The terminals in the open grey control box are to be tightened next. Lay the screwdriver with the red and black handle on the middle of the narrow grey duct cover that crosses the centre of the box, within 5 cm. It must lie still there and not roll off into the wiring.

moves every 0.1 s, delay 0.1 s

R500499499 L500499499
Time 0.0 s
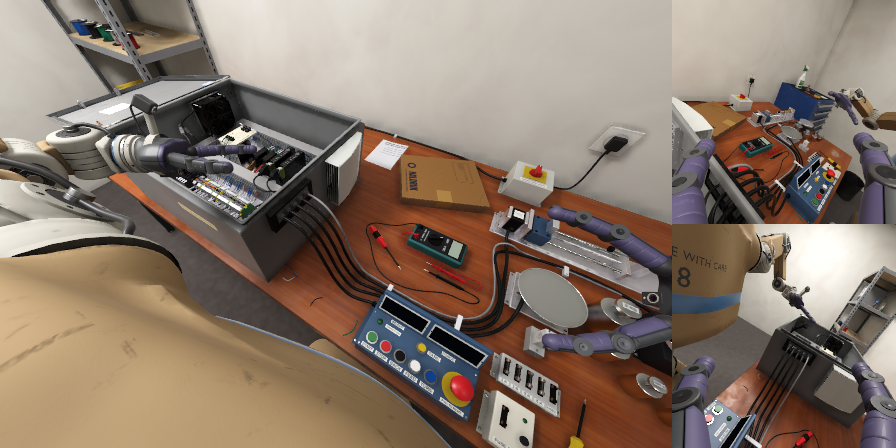C552 R564561279405510531524459588126t500426646i500574647e626568203 L458560333600507506508459409126t500575646i500426647e381507295

hold
R500499498
L500498498
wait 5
L502499499t500499500i500501500
L510499503499501499500t500488500i500512500
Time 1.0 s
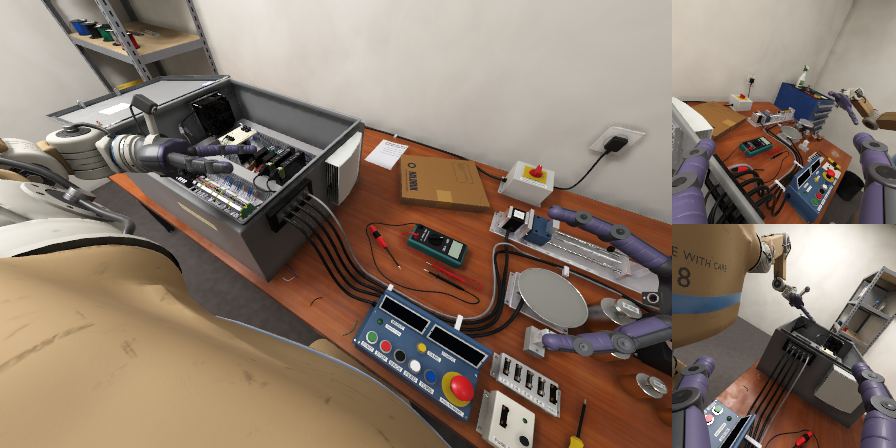C552 R564561279405510531524459588126t500426646i500574647e626568203 L458560333600507506508459409126t500575646i500426647e381507295

L521499507497501498500i500512500
L532501512494500498500t500489500i500511500
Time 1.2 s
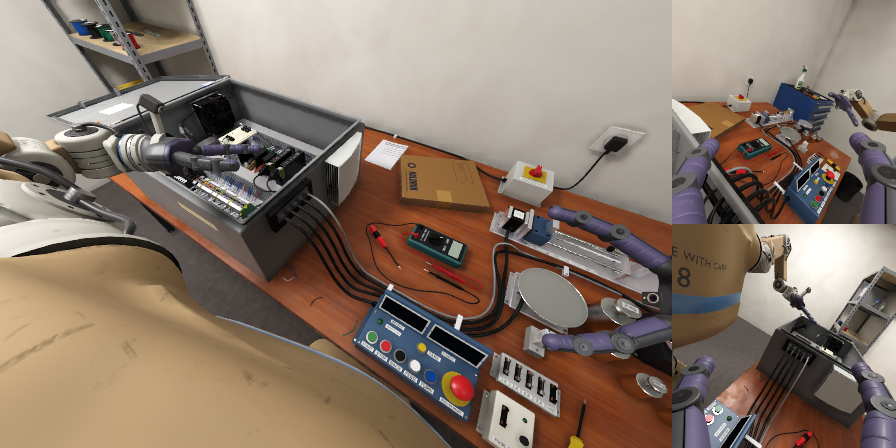C552 R564561280405510531524459588126t500426646i500574647e626568203 L461560334600506505507458409118t500567647i500433647e381508296

L540502514491498499500t500493500i500511500
L545502515489495502500t500494500i500511500
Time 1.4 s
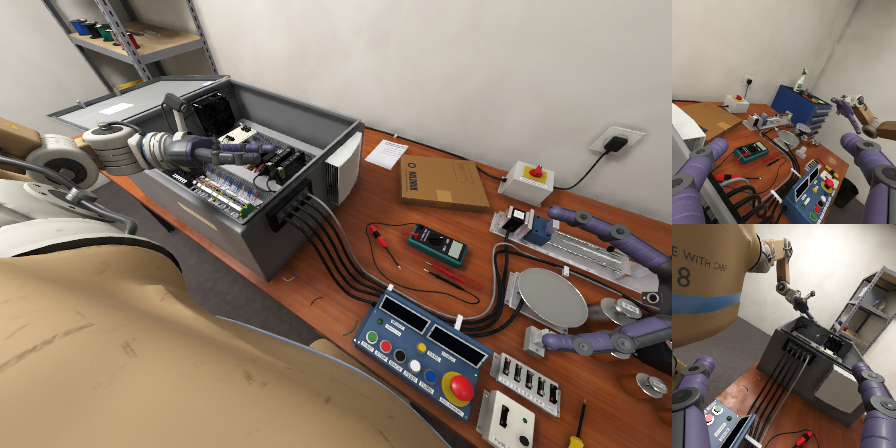C552 R564561280405510531524459588126t500426646i500574647e626568203 L469560338600505505506453412105t500561646i500439647e381511300

L547503515487493505500t500495500i500511500
L546504514486491507500t500495500i500511500
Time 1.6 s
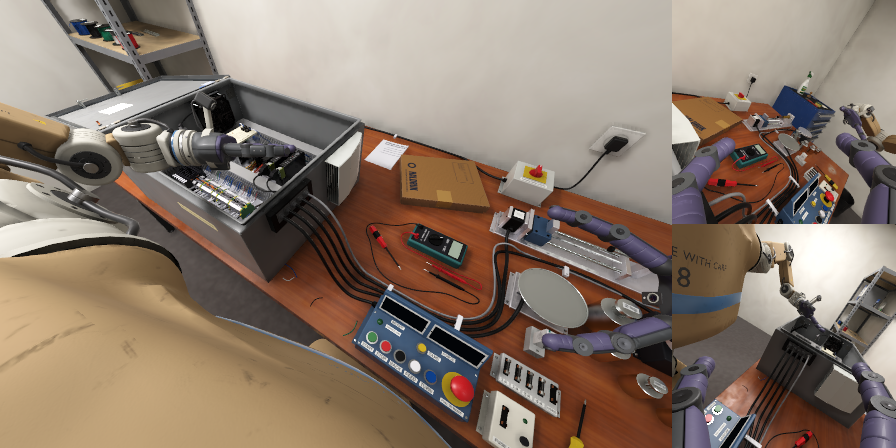C552 R564561279405510531524459588126t500426646i500574647e626568203 L479561341599507508510445417094t500557646i500447647e381515304

L543504512486490508500t500493499i500511495
L540504510486490509500t500492499i500511491
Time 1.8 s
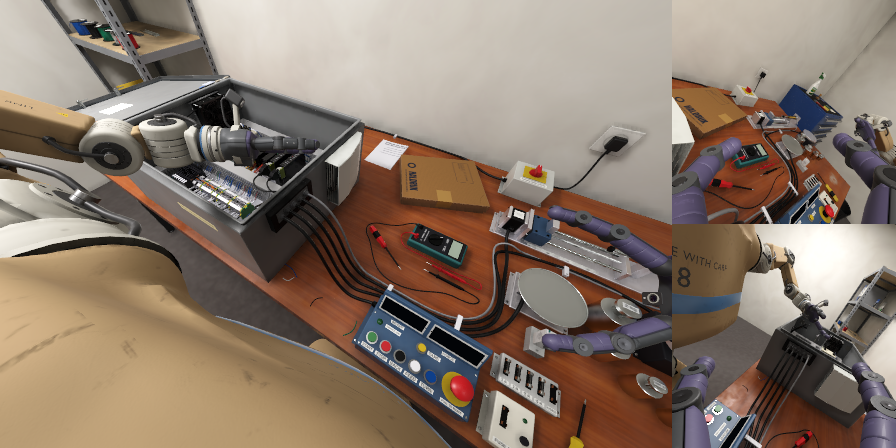C552 R564561279405510531524459588126t500426646i500574647e626568202 L490563345598513513519437424085t500554646i500453647e382520308

L537505508487491510500t500492500i500513485
L535506507488490511500t500492497i500511488
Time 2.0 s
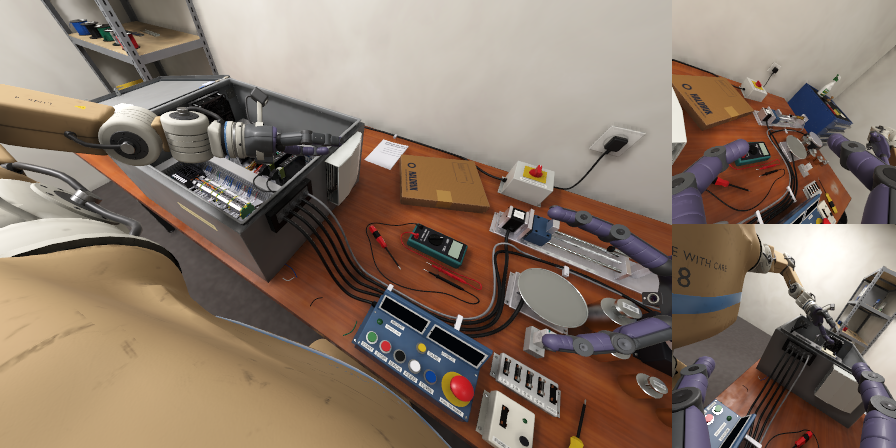C552 R564561279405510531524459588126t500426646i500574647e626568203 L498564347596521518528431433071t500549646i500461641e382526312

L532506508488490511500t500492494i500509493e529573532
L530507507488490511500t500492490i500503497
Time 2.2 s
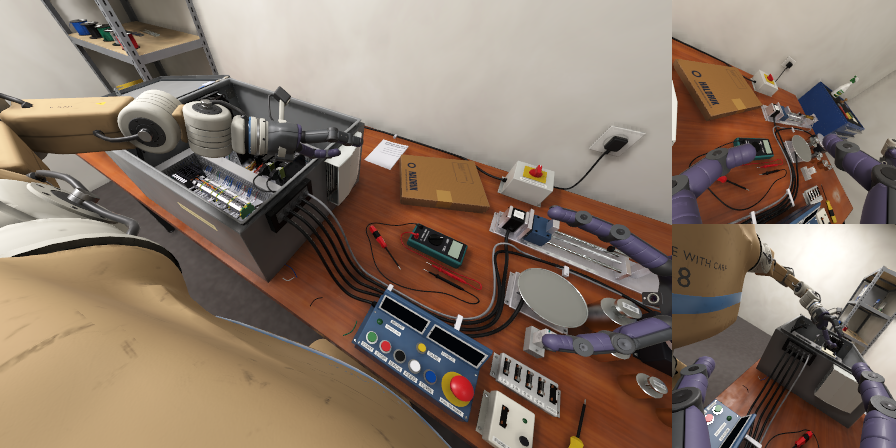C552 R564561279405510531524459588126t500426646i500574647e626569202 L506567349593531522538428442057t500543644i500469632e385539317

L530509504489491512500t500488487i500503499
L530513503490491514500t500490490
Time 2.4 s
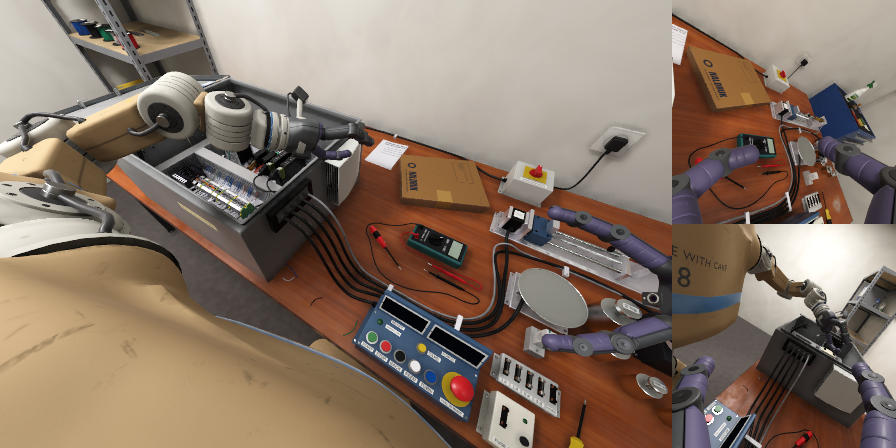C552 R564561279405510531524459588126t500426646i500574647e626568202 L513568351589539525547426452050t500538638i500471631e395553325

L529515503491491515500t500493496i500501500
L527517502491490515500t500498504i500511496e563487529
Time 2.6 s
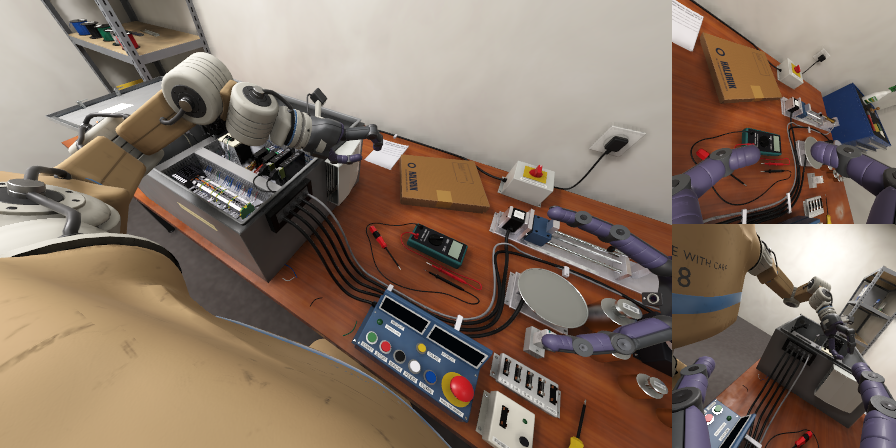C552 R564561279405510531524459588126t500426646i500574647e626569202 L519572352582550527557428460041t500530631i500472631e408557333

L525519501492490514500t500506505i500501500e557478521
L522520500493490514500t500501498e552475515
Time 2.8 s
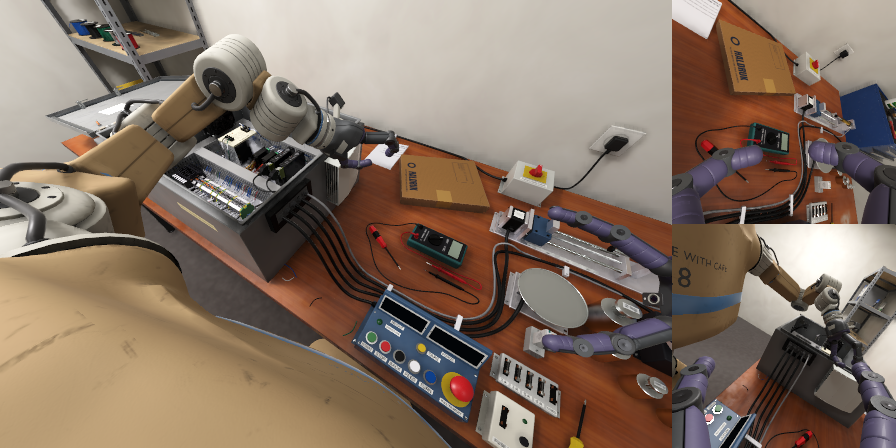C552 R564561279405510531524459588126t500426646i500574647e626568202 L525577353574560529567432470036t500530634i500477629e422555340

L520521500494489514500t500498495i500495502e550472510
L517523500495489514500e550474504
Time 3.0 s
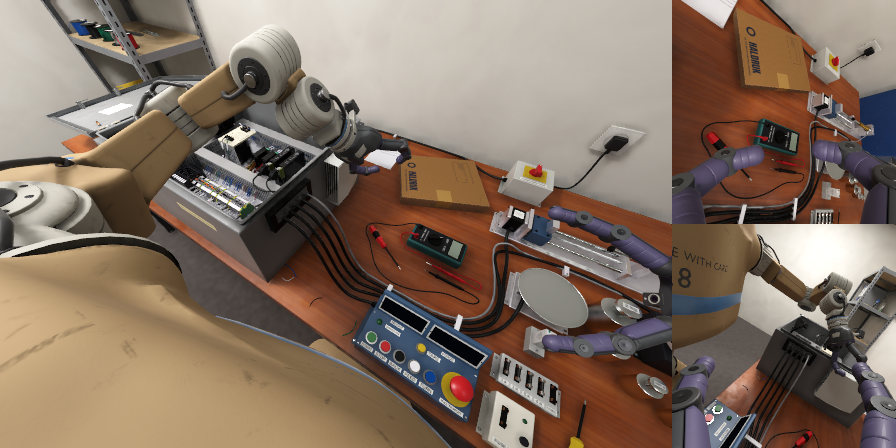C552 R564561279405510531524459588126t500426646i500574647e626569202 L530582353566569531575438479040t500532633i500475630e433550343

L515523499496488514500e550477500
L512524497496488514500t500498500e548479496
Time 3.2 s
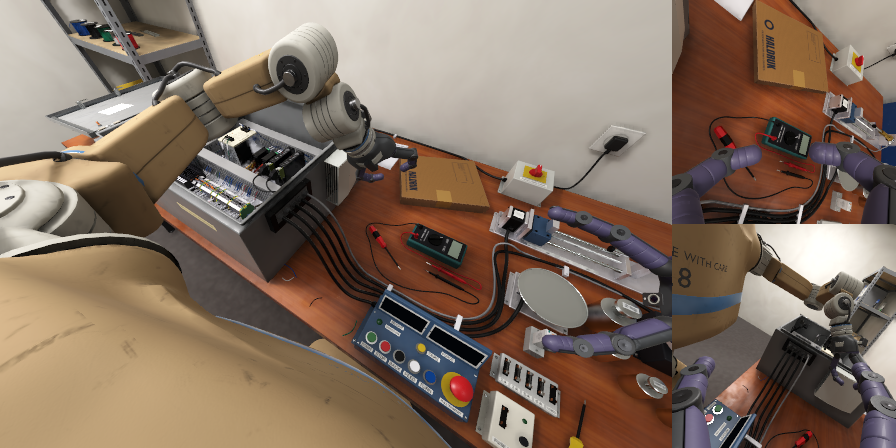C552 R564561279405510531524459588126t500426646i500574647e625569202 L533588354555577534583446488039t500529630i500473631e443544344

L510524496497488514500e546479493
L507524495498487513500t500499500e547480487
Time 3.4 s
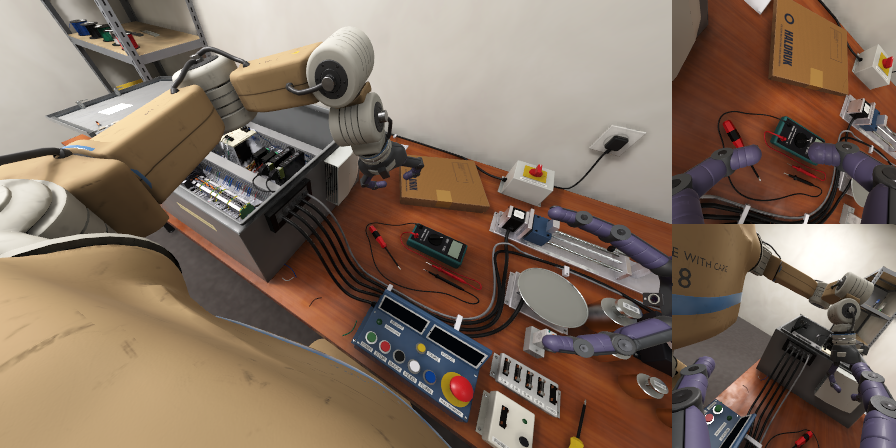C552 R564561279405510531524459588126t500426646i500574647e625569202 L536593353543583536589455497038t500528630i500473631e454539344

Re500501503 L504523494498487513500e544483485
L503523493498487513500e543488481
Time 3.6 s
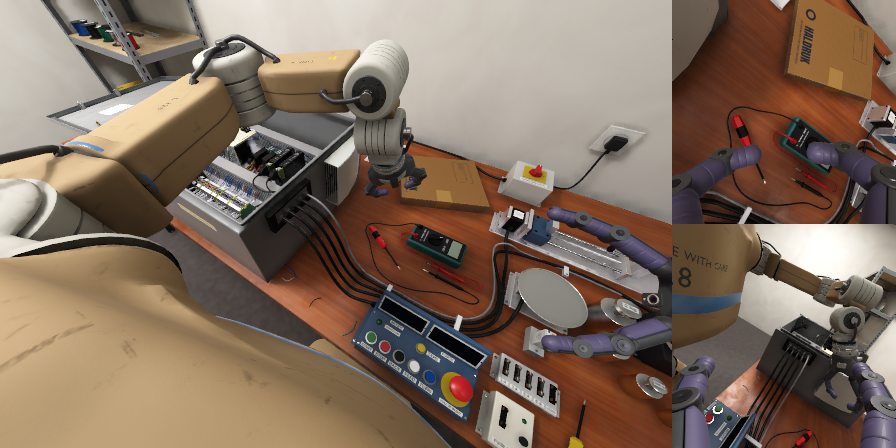C552 R564561279405510531524459588126t500426646i500574647e625568202 L537599352531587538593464507038t500527630i500473631e464534341

L502522493499487512500e542492478
L500522492500487511500e542496475
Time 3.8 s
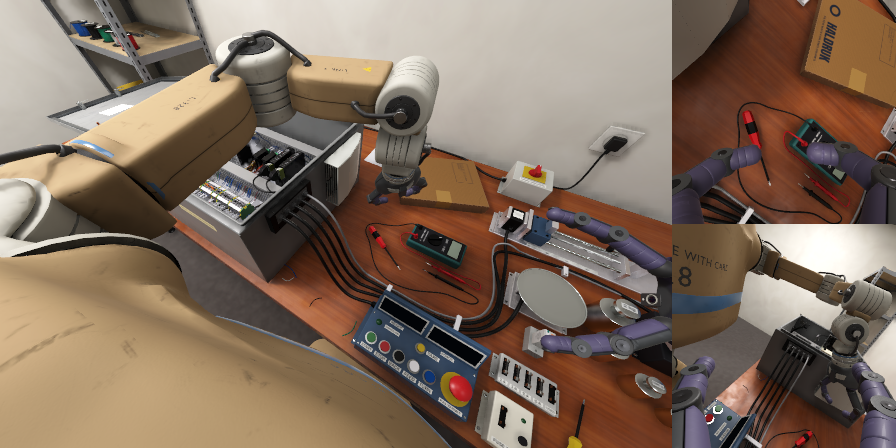C552 R564561279405510531524459588126t500426646i500574647e625569202 L537605351518590539595473517038t500527630i500473631e473533337

L499519492500487511500e540499472
L499516492501488509500e536501472
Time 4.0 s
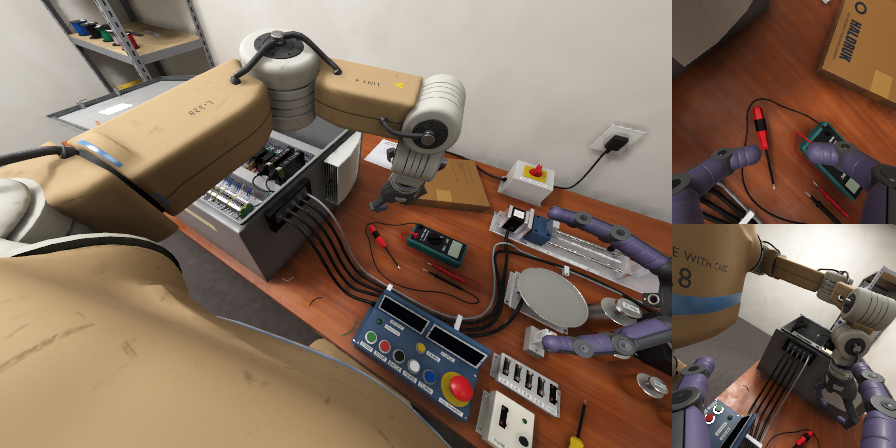C552 R564561279405510531524459588126t500426646i500574647e625569202 L537609350507591541595481526038t500527630i500473631e482531332

L499515493501490507500e529506475
L498511494501492505500e522507479
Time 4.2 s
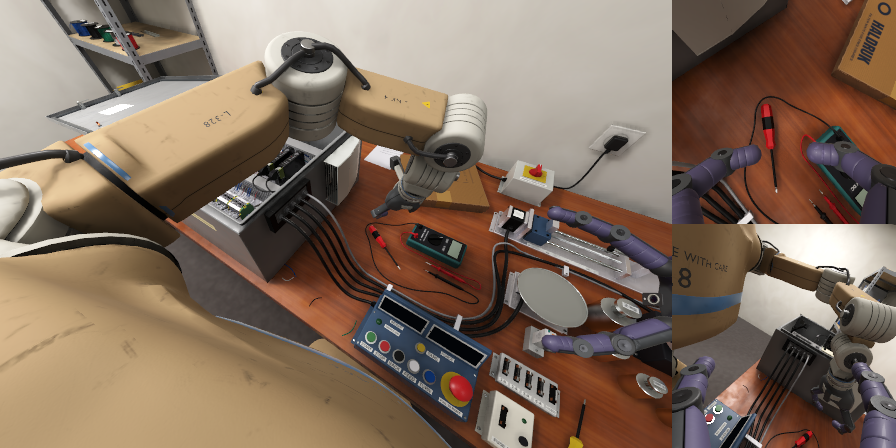C552 R564561279405510531524459588126t500426646i500574647e625569202 L537613348497591541593487534038t500527630i500473631e489531326

L498508495501494504500e517507484
L499503497501497502500
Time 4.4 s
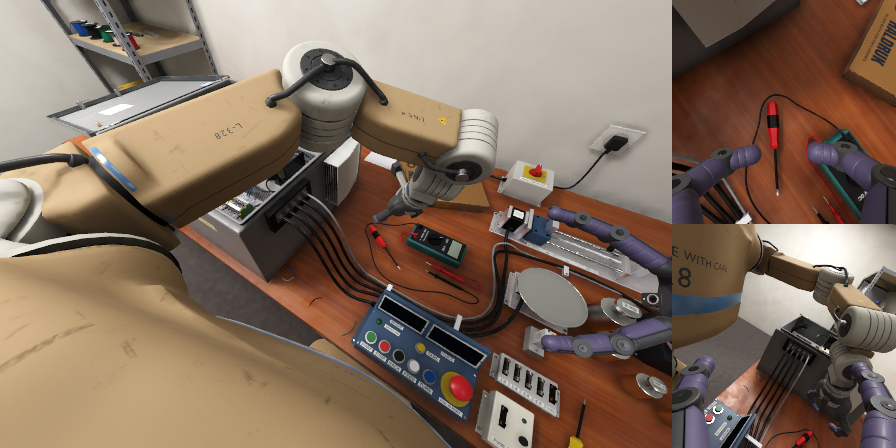C552 R564561279405510531524459588126t500426646i500574647e625569202 L537616347491590542591491540038t500527630i500473631e494532322

hold
hold
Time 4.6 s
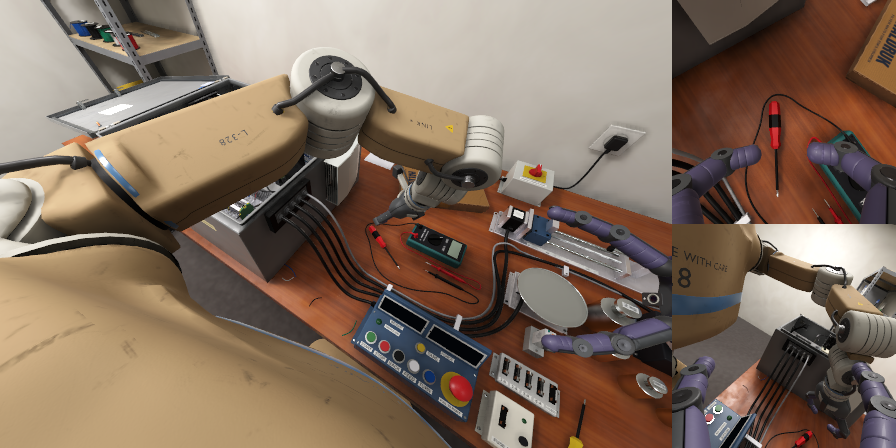C552 R564561279405510531524459588126t500426646i500574647e625569203 L537616347489590542591491541038t500527630i500473631e496533319

L498499499
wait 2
L497498499
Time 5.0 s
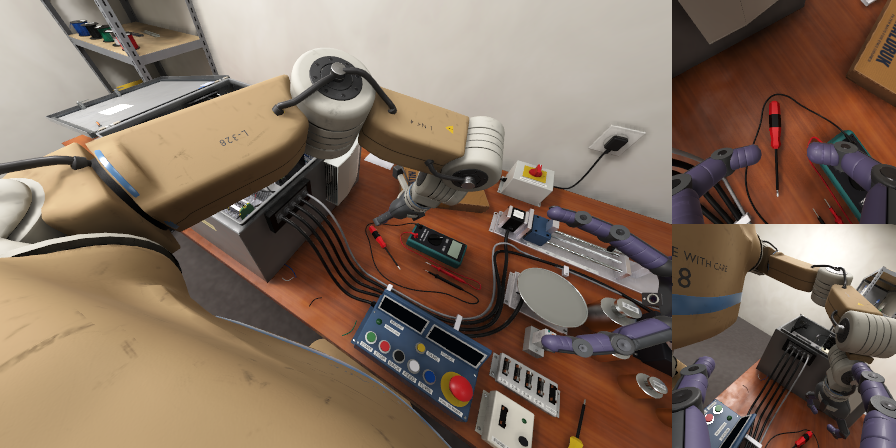C552 R564561279405510531524459588126t500426646i500574647e625569202 L537616347489590542591491541038t500527630i500473631e497533319

L496498499
L497498499
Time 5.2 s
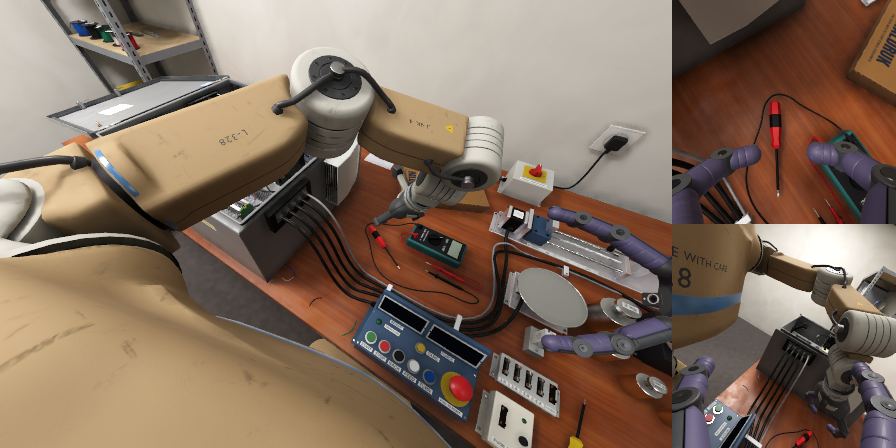C552 R564561279405510531524459588126t500426646i500574647e625569202 L537616347489590542591491541038t500527630i500473631e496533319

hold
hold
hold
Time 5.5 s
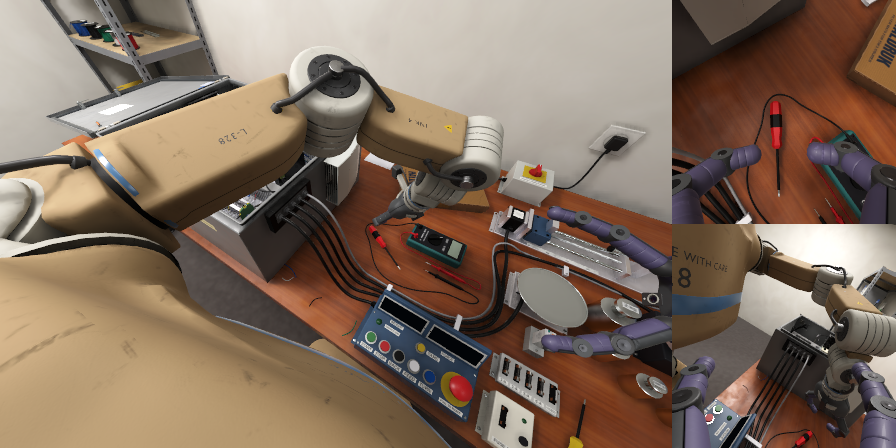C552 R564561279405510531524459588126t500426646i500574647e625569202 L537616347490590542591491541038t500527630i500473631e496533320

R498503500e500504502 L498503499e502504499
R498511500e499514504 L498511499e502512499
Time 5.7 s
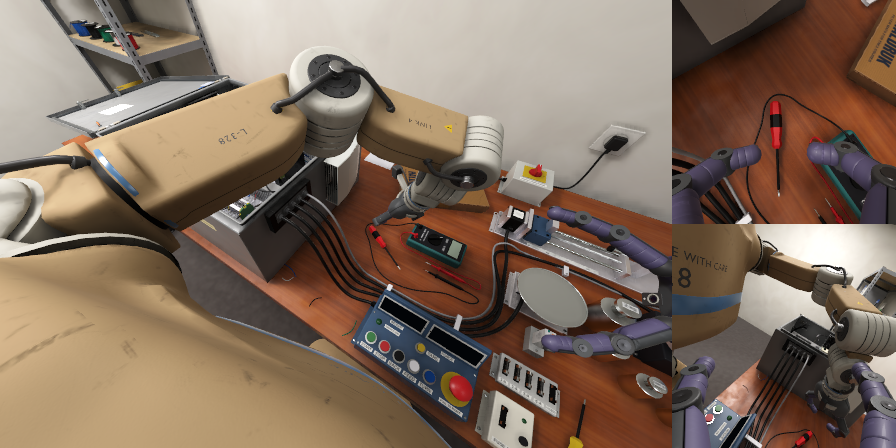C552 R564561279405510531524459588126t500426646i500574647e625569202 L537616347490590542591491541038t500527630i500473631e496533320

R498518500e498522504 L498519500e502520500
R499522500e498524503 L498524500e502524500
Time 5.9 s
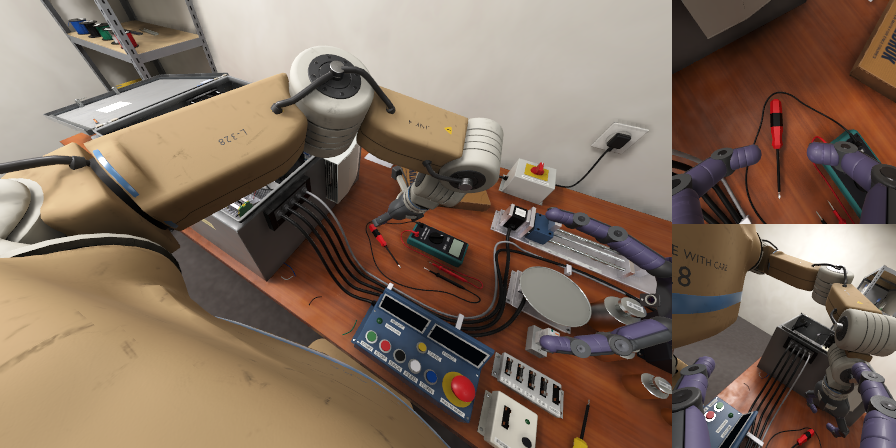C552 R564561279405510531524459588126t500426646i500574647e625568203 L536617346490590542591491541038t500527630i500473631e496532320

R498522499e499523503 L498522499e502523500
R498519499e500521503 L499518499e502520500
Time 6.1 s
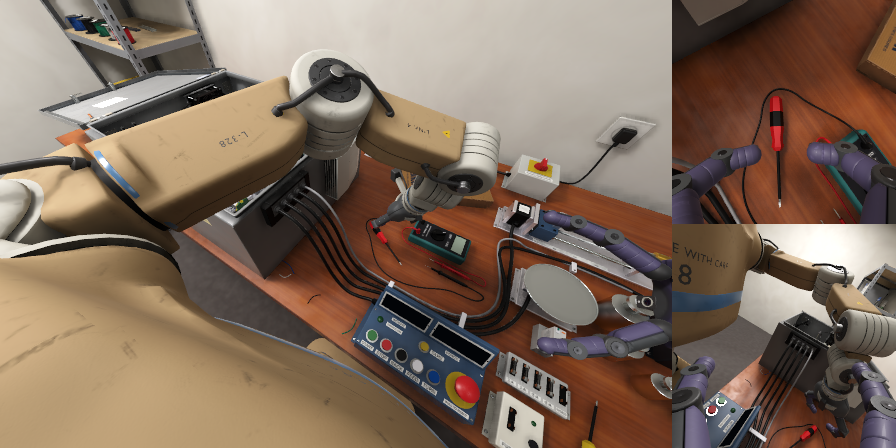C552 R563562279405510531524459588126t500426646i500574647e624570203 L536618346489590542591491541038t500527630i500473631e496532319

R498518499e500521503 L498517500e502519500
R498517499e500521503 L498517500e501519501
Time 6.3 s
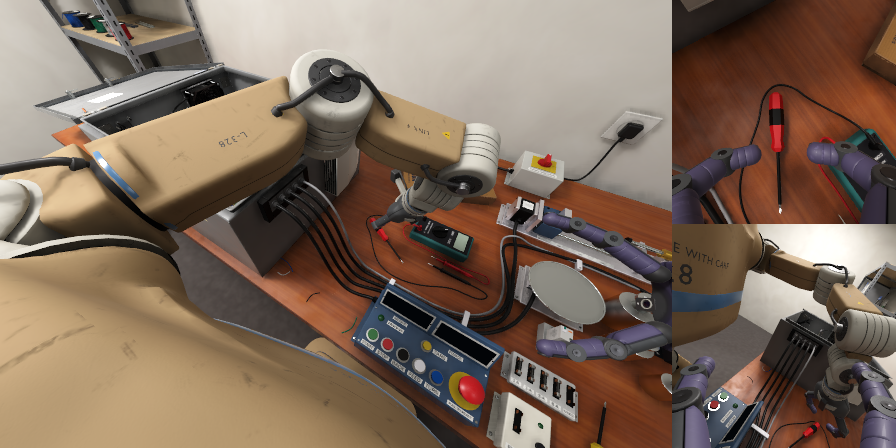C552 R563563278405510531524459588126t500426646i500574647e623570202 L536618346490590542591491541038t500527630i500473631e496532319

R498514499e500521504 L498514499e501517501
Re500515505 L498506499e501511500
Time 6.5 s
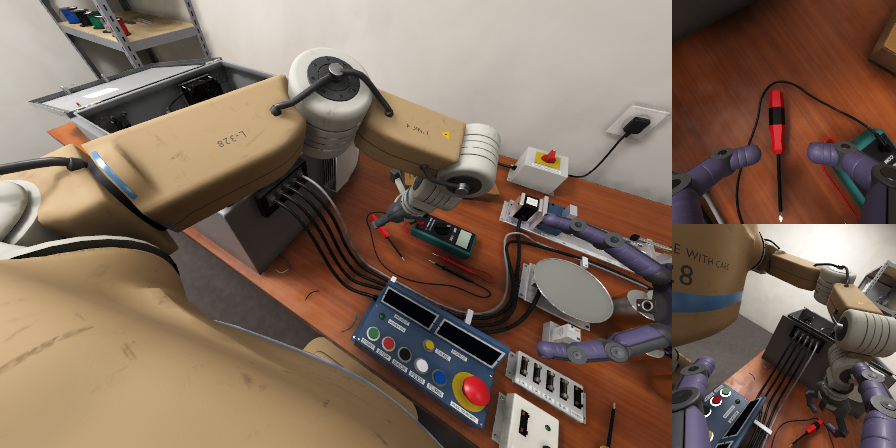C552 R563562278405510531524459588126t500426646i500574647e623571202 L536618345490590542591491541038t500527630i500473631e496532319

hold
hold
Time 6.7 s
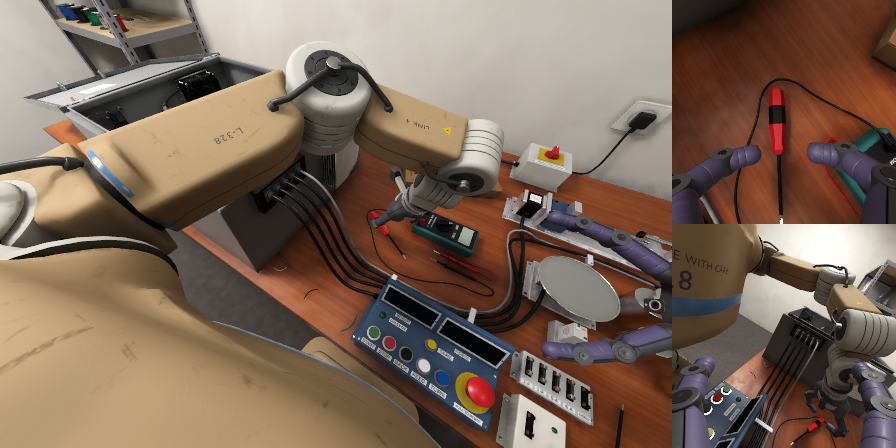C552 R562560277405510531524459588126t500426646i500574647e623572203 L535616345490590542591491541038t500527630i500473631e495531319

hold
hold
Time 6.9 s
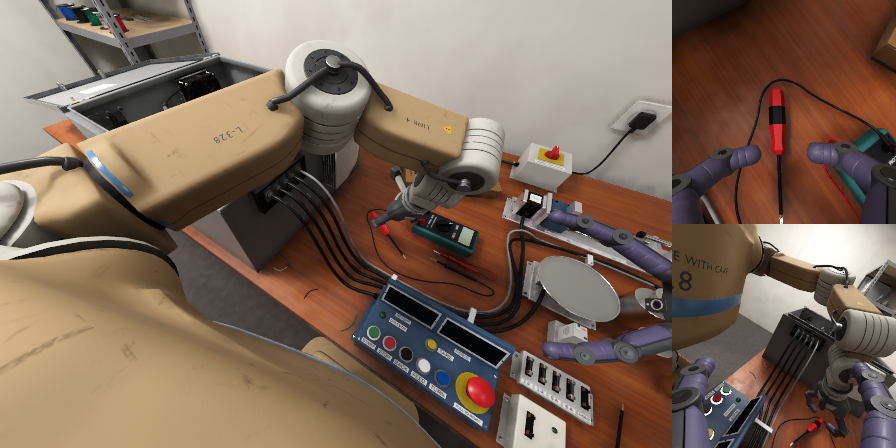C552 R562560277405510531524459588126t500426646i500574647e623572203 L535616345490590542591491541038t500527630i500473631e496531319

L497504504499500501500t500497500i500504500
L495510508499500502500t500498499i500503499e504503496
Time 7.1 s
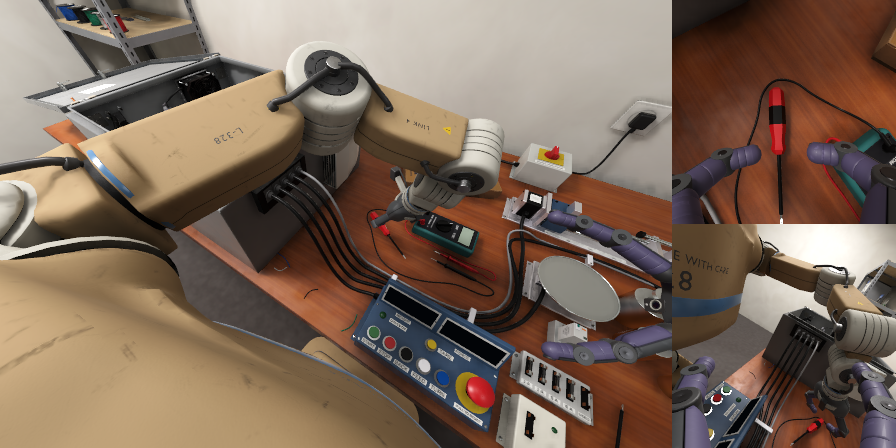C552 R562560277405510531524459588126t500426646i500574647e623572203 L535616345489590542591492541038t500527630i500473631e496532319

L493515511498499503500t500497499i500506498e506504494
Re501500501 L492517512498499504500t500501500i500501500e506512493
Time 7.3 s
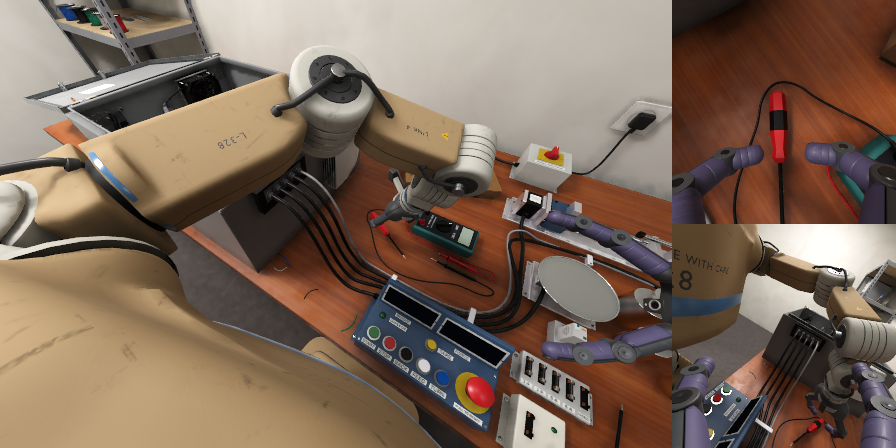C552 R562560277405510531524459588126t500426646i500574647e623572203 L534619347487590541591494541033t500525630i500476630e496532319

L493519510498500503500t500499500i500503499
L494519508499500502500t500501500i500500501
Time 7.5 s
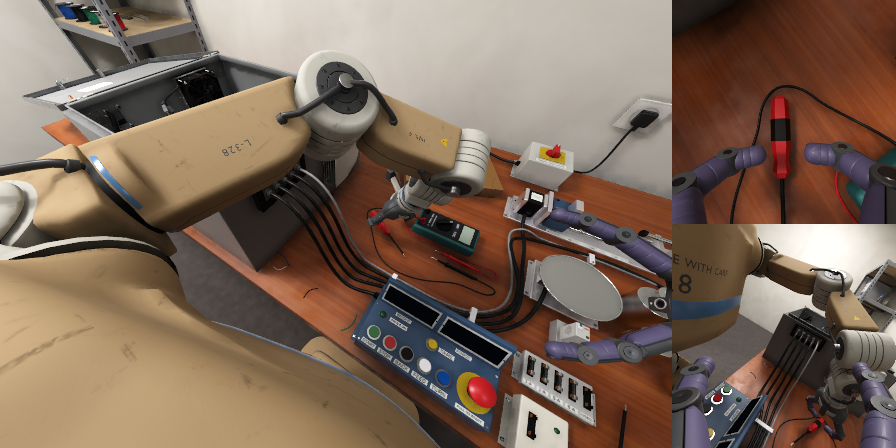C552 R562560277405510531524459588126t500426646i500574647e623572203 L533623350484591539591498542031t500525630i500477630e497534318

L495519504t500498499i500504499
L496514502t500499500i500501500
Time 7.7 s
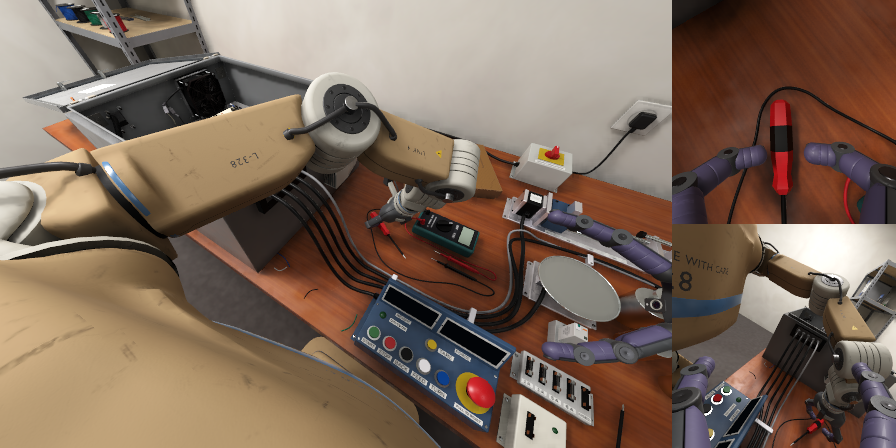C552 R562560277405510531524459588126t500426646i500574647e623572203 L532628352483591538591500542031t500525629i500478630e498538317

L497510501500500500500t500497500i500504499
L498507500t500499501i500498501
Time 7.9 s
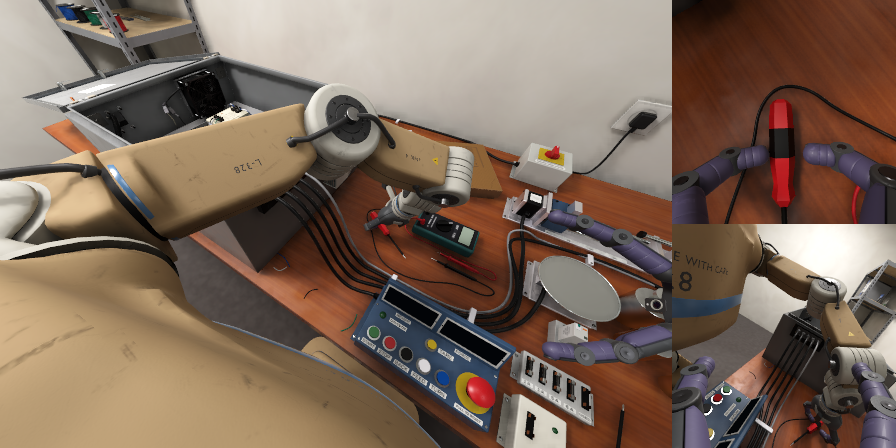C552 R562560277405510531524459588126t500426646i500574647e623572203 L531631352482591538591500542028t500524629i500480629e498541316

hold
hold
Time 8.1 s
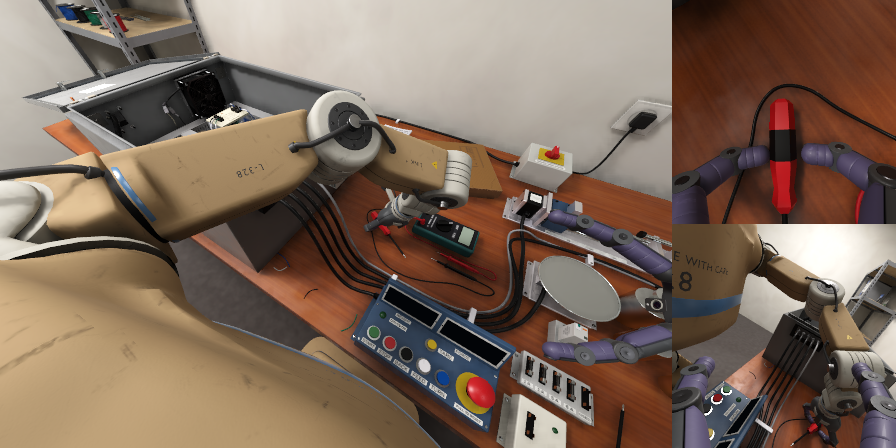C552 R562560277405510531524459588126t500426646i500574647e623572203 L532632352482591539591500542026t500523629i500480629e499542316

L498501499t500496501i500503501
hold
Lt500496501
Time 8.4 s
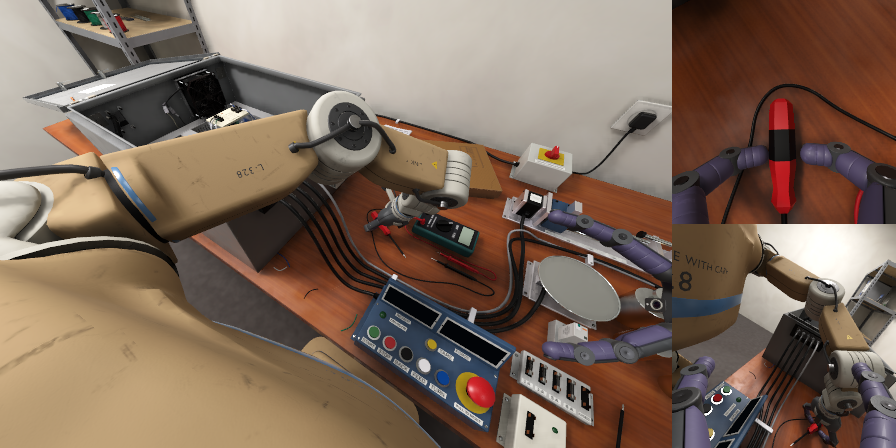C552 R562560277405510531524459588126t500426646i500574647e623572203 L532632353482591539591500542024t500521629i500480629e499542316

Lt500497501i500504501
Lt500500501i500499501
Lt500501500i500502500
Lt500499499i500505498
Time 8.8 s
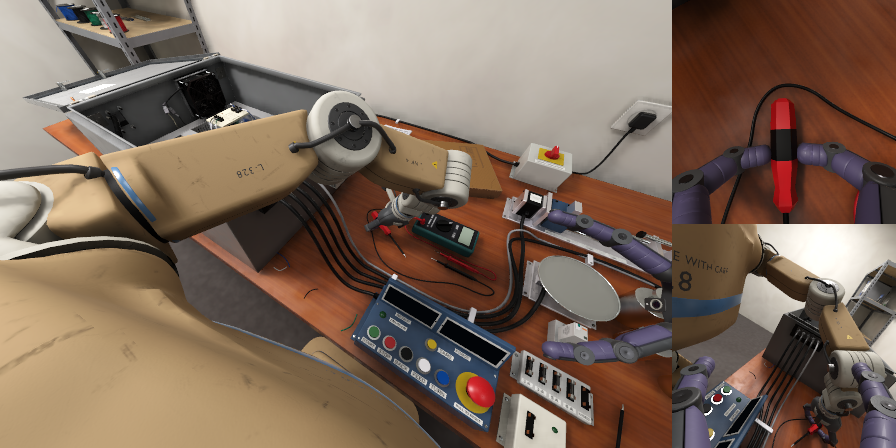C552 R562560278405510531524459588126t500426646i500574647e623572203 L532632353482591539591500542020t500519629i500482630e499542316

Lt500497498i500507497
Lt500497499
Lt500496499i500506498
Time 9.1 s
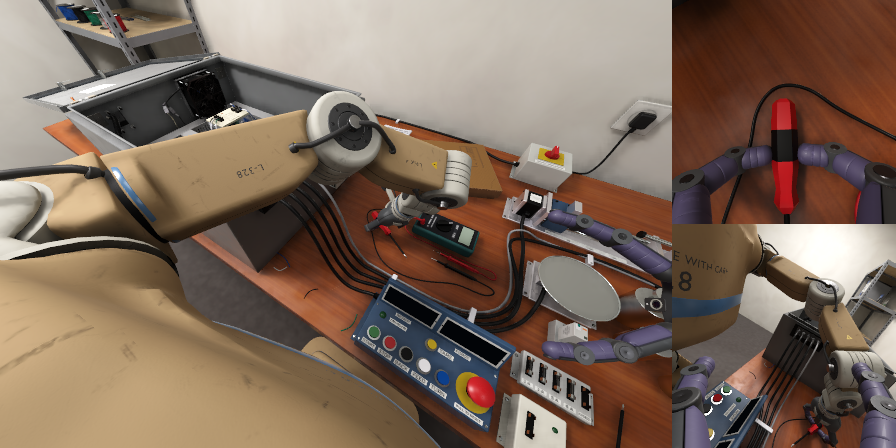C552 R562560277405510531524459588126t500426646i500574647e623572203 L532632353482591538591500542018t500519628i500484629e499542316

hold
hold
